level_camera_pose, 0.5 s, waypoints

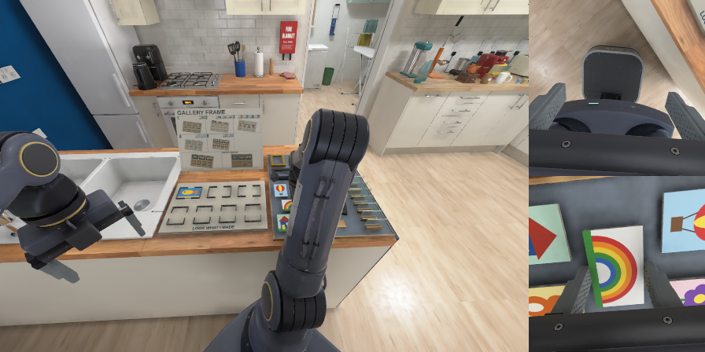R 122 615 509, 0 100 0, -3 0 100, 57. L -308 364 180, 0 100 0, 64 0 77, 110. Base. Head -50 42. Camera 645, 0 67 74, 100 0 0
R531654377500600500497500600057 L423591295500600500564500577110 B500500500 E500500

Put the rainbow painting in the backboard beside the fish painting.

R525648378499600501497499600048
